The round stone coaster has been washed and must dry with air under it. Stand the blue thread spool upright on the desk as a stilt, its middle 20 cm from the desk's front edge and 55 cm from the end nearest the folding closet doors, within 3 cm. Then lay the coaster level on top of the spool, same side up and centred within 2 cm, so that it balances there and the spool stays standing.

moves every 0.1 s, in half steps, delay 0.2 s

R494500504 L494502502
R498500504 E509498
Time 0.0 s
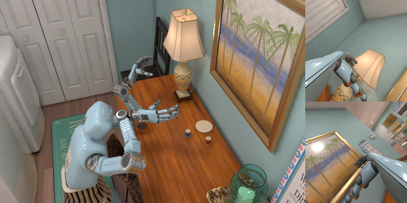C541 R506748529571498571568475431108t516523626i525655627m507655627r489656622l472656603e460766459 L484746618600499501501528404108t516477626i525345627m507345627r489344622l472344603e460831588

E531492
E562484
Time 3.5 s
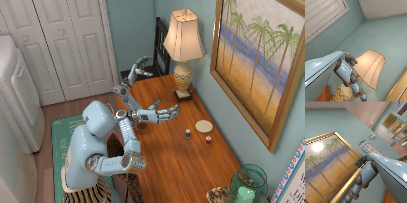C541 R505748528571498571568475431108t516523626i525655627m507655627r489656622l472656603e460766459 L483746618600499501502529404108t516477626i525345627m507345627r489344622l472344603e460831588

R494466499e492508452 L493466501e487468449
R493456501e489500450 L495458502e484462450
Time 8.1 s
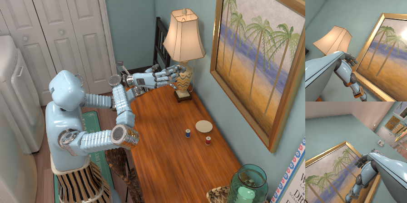C541 R505690528571498570568474431108t516523626i525655627m507655627r489656622l472656603e455722462 L526750577589528464456530415108t516477626i525345627m507345627r489344622l472344603e424801600

L477738533492496543500e476516517
L464702538493492537500e485512508
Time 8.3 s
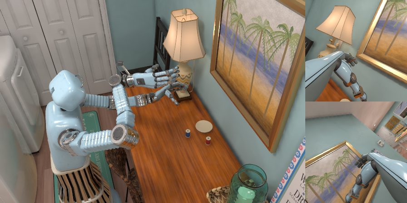C541 R505690529571498570568474431108t516523626i525655627m507655627r489656622l472656603e455722462 L527780578582543462451518415108t516477626i525345627m507345627r489344622l472344603e418805607

L460658536496492531500e496506498
L466610528497494523500e505502489
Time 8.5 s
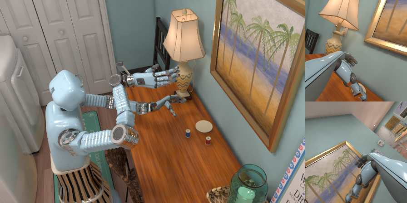C541 R505690529571498570568474431108t516523626i525655627m507655627r489656622l472656603e455722462 L524806582576553463451509413108t516477626i525345627m507345627r489344622l472344603e412808613

L479562516497496514500e516500481
L489524508
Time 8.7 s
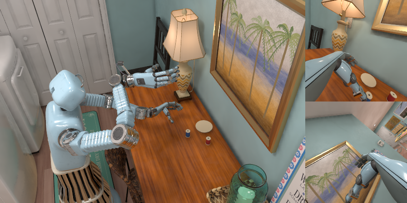C541 R505690529571498570568474431108t516523626i525655627m507655627r489656622l472656603e455722462 L520822586571560464454503411108t516477626i525345627m507345627r489344622l472344603e408810616

hold
hold
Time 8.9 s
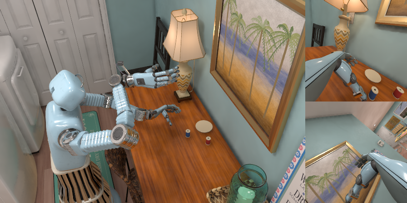C541 R505690528571498570568474431108t516523626i525655627m507655627r489656622l472656603e455722462 L518827587569563465455500411108t516477626i525345627m507345627r489344622l472344603e406810617

hold
hold
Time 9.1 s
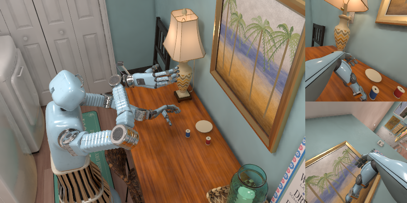C541 R505690528571497570568474431108t516523626i525655627m507655627r489656622l472656603e455722462 L518827587569563465455500411108t516477626i525345627m507345627r489344622l472344603e406810618

hold
L498504504
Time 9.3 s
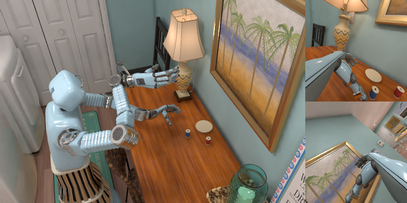C541 R505690528571498570568474431108t516523626i525655627m507655627r489656622l472656603e455722462 L518827587569563465455500411108t516477626i525345627m507345627r489344622l472344603e406810618

L497504505
hold
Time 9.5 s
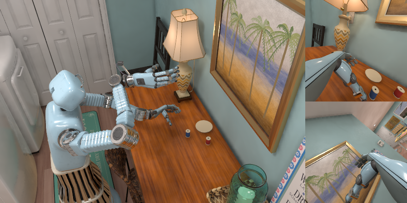C541 R505690528571498570568474431108t516523626i525655627m507655627r489656622l472656603e455722462 L518827587569563465455500411108t516477626i525345627m507345627r489344622l472344603e406810618

hold
hold
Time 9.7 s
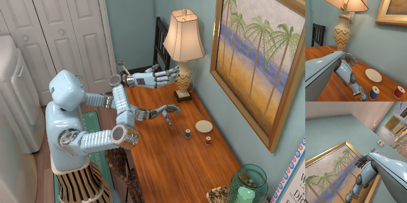C541 R505690529571498570568474431108t516523626i525655627m507655627r489656622l472656603e455722462 L518827587569563465455500411108t516477626i525345627m507345627r489344622l472344603e406810618

L510514494t500492501i500512500m500512500r500512500l500506503
L520526486t500490502l500509503
L527532482t500489500i500512500m500512500r500512500l500512501
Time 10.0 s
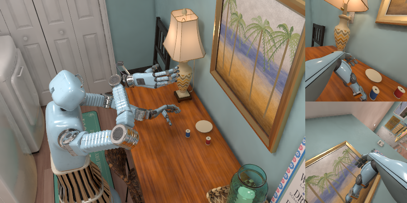C541 R505690528571498570568474431108t516523626i525655627m507655627r489656622l472656603e455722462 L518827587569563465455500411108t516477626i525345627m507345627r489344622l472344603e406810618

L529534481t500488500i500512500m500512500r500512500l500511500
L529536481t500490500i500512500m500512500r500512500l500511499
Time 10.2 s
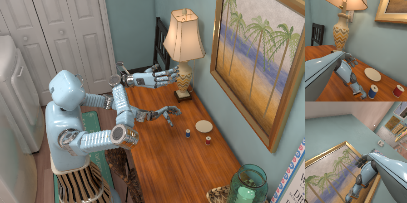C541 R505690528571498570568474431108t516523626i525655627m507655627r489656622l472656603e455722462 L520830585569563465455500411099t516471627i525355627m506355627r489354622l472351607e407811615

L529534481t500492499i500512500m500512500r500512500l500511500
L528534480t500494499i500512500m500512500r500512500l500511500
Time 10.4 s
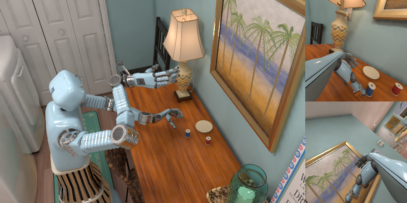C541 R505690528571498570568474431108t516523626i525655627m507655627r489656622l472656603e455722462 L524833583569563465454500411087t516465629i525362627m506361627r489361622l472359607e410811611

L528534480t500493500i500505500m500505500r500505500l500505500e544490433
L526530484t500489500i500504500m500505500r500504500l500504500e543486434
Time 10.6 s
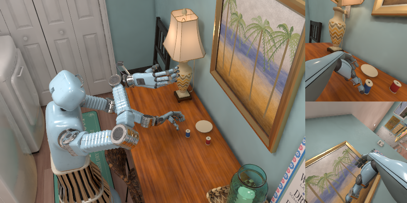C541 R505690528571498570568474431108t516523626i525655627m507655627r489656622l472656603e455722462 L527837580569563464454500411073t516459628i525370627m506370627r489369622l472367606e412812607

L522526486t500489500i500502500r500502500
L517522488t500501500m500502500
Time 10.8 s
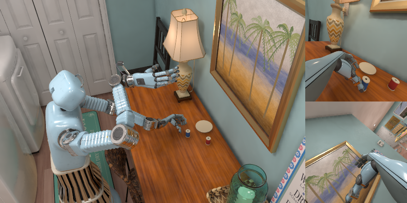C541 R505690528571498570568474431108t516523626i525655627m507655627r489656622l472656603e455722462 L531841578569563464454500411063t516455628i525376627m506376627r489375622l472373606e415812603

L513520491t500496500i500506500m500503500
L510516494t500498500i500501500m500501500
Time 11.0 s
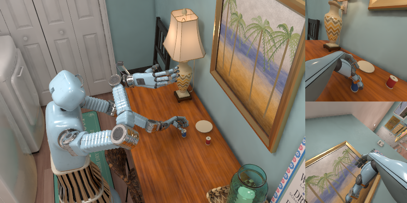C541 R505690528571498570568474431108t516523626i525655627m507655627r489656622l472656603e455722462 L533843576569563465454500411056t516450628i525377627m506377627r489376622l472374606e417811599

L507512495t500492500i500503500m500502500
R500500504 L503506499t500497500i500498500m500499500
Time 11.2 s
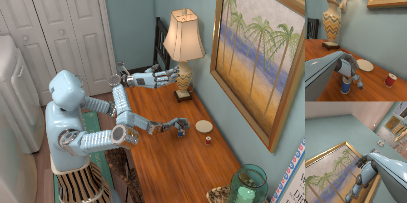C541 R505690528571498570568474431108t516523626i525655627m507655627r489656622l472656603e455722462 L536846575569563465455500411053t516449628i525379627m506379627r489377622l472374606e419811596

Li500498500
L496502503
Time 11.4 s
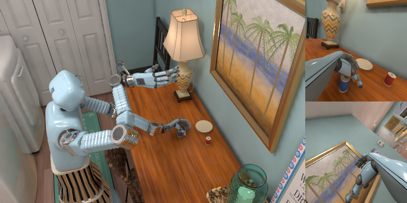C541 R505690528571498570568474431108t516523626i525655627m507655627r489656622l472656603e455722462 L537847574569563465454500411048t516445628i525380627m506380627r489377622l472374606e420810594

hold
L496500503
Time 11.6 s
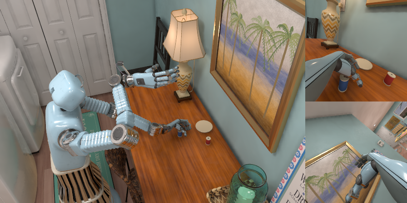C541 R505690528571498570568474431108t516523626i525655627m507655627r489656622l472656603e455722462 L537847573569563465454500411047t516443628i525380627m506379627r489377622l472374606e420810594

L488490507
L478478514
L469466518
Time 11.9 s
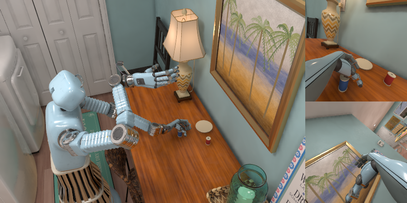C541 R505690529571498570568474431108t516523626i525655627m507655627r489656622l472656603e455722462 L537847574569563465454500411048t516443628i525379627m506379627r489377622l472374606e420810594

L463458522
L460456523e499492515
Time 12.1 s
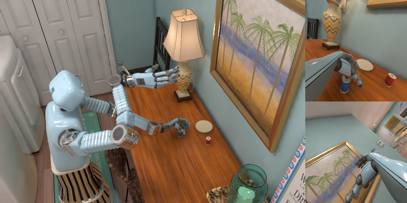C541 R505690528571498570568474431108t516523626i525655627m507655627r489656622l472656603e455722462 L536845574569563465455500411048t516443628i525379627m506379627r489377622l472374606e418811597

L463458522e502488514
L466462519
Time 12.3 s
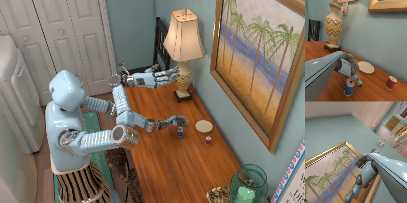C541 R505690528571498571568474431108t516523626i525655627m507655627r489656622l472656603e455722462 L531839577569563465455500411048t516443628i525379627m506379627r489377622l472374606e415812602

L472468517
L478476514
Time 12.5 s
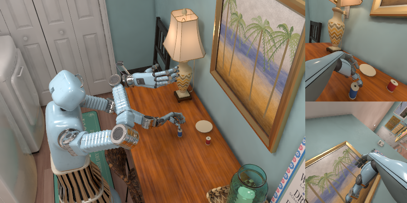C541 R505690529571498571568474431108t516523626i525655627m507655627r489656622l472656603e455722462 L527834579569563465455500411048t516443628i525379627m506379627r489377622l472374606e413811607

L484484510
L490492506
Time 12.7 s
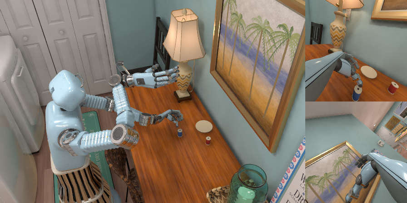C541 R505690529571498570568474431108t516523626i525655627m507655627r489656622l472656603e455722462 L524830580569563465455500411048t516443628i525379627m506379627r489377622l472374606e411811610

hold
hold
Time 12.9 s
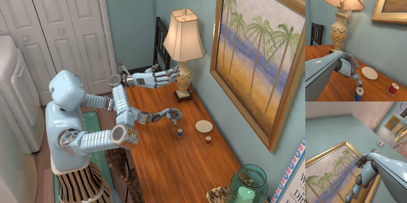C541 R505690528571498570568474431108t516523626i525655627m507655627r489656622l472656603e455722462 L522828581569563465455500411048t516443628i525379627m506379627r489377622l472374606e410810612

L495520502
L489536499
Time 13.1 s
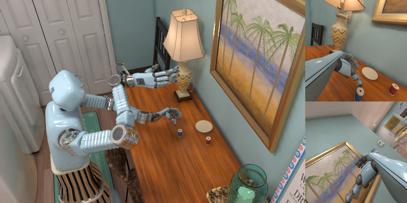C541 R505690528571498570568474431108t516523626i525655627m507655627r489656622l472656603e455722462 L521828581569563465455500411048t516443628i525379627m506379627r489377622l472374606e410810612

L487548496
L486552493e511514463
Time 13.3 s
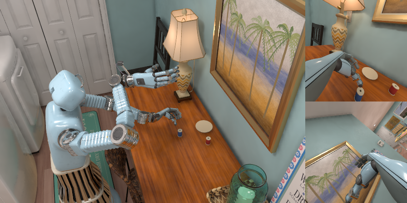C541 R505690528571498570568474431108t516523626i525655627m507655627r489656622l472656603e455722462 L521829581569563465455500411048t516443628i525379627m506379627r489377622l472374606e409811612

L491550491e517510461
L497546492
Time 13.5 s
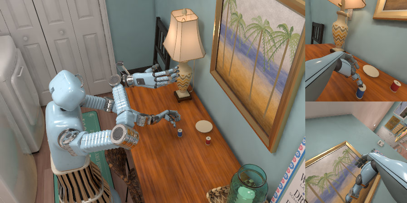C541 R505690528571498570568474431108t516523626i525655627m507655627r489656622l472656603e455722462 L520834581569563465455500411048t516443628i525379627m506379627r489377622l472374606e408813611

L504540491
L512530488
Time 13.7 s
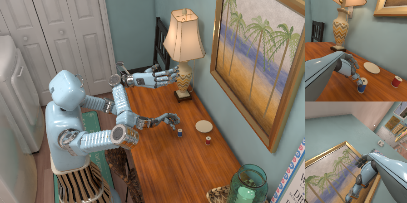C541 R505690528571498570568474431108t516523626i525655627m507655627r489656622l472656603e455722462 L519838580569563465454500411048t516443628i525379627m506379627r489377622l472374606e407815610

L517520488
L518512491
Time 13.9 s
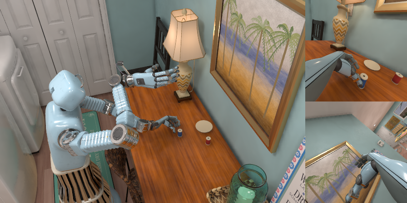C541 R505690528571498570568474431108t516523626i525655627m507655627r489656622l472656603e455722462 L519843578569563465455500411048t516443628i525379627m506379627r489377622l472374606e407816608

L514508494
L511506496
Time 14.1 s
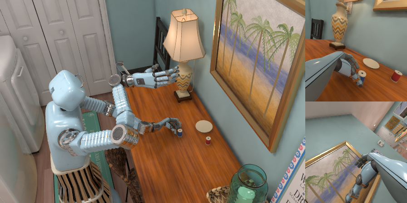C541 R505690528571498570568474431108t516523626i525655627m507655627r489656622l472656603e455722462 L522846576569563465454500411048t516443628i525379627m506379627r489377622l472374606e409816605

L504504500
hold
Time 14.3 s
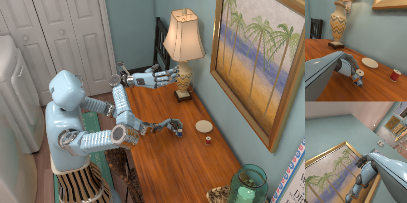C541 R505690528571498570568474431108t516523626i525655627m507655627r489656622l472656603e455722462 L524847575569563465454500411048t516443628i525379627m506379627r489377622l472374606e410816603

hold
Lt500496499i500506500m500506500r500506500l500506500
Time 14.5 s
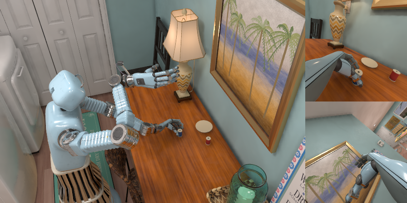C541 R505690528571498570568474431108t516523626i525655627m507655627r489656622l472656603e455722462 L525847575569563465454500411048t516443628i525379627m506379627r489377622l472374606e411816603

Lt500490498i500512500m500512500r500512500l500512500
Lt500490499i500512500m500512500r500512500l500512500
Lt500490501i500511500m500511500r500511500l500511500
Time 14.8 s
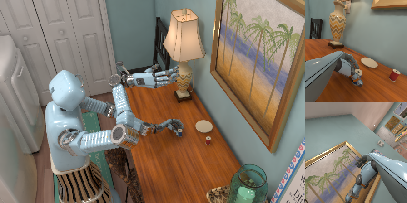C541 R505690528571498570568474431108t516523626i525655627m507655627r489656622l472656603e455722462 L525847575569563465455500411046t516442628i525380627m506380627r489379622l472376606e411816603

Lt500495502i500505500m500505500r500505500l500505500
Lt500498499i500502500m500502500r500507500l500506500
